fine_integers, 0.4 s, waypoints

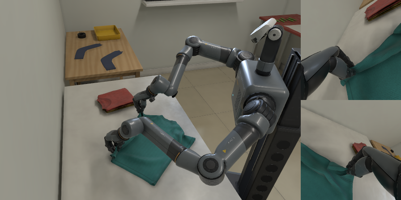R 611 5 871, 0 -1 -100, 98 -22 1, 0, tips 16 38 125, 24 51 125, 6 50 126, -13 47 121. L 671 252 821, 2 0 -100, -94 33 -2, 0, tips 16 -34 124, 24 -49 124, 6 -49 125, -13 -48 121. Base. Camera 368 1000 1671, 15 -80 -58, -98 -20 2
61083,515,87062,24462,19547,-70,0,1587,3769,12487,2378,5068,12498,560,4972,12591,-1257,4710,12081,67136,25160,82074,-18109,25519,-204,0,1627,-3398,12432,2364,-4907,12444,560,-4864,12515,-1263,-4790,12135,0,0,0

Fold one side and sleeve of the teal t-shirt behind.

57703,1689,87312,25662,18038,-148,44,1853,5620,11887,2291,4115,12142,560,4432,12293,-1302,4700,12083,66386,25444,82062,-17978,25344,-611,0,1768,-4966,11952,2273,-4207,12176,560,-4442,12284,-1267,-4827,12132,0,0,-2
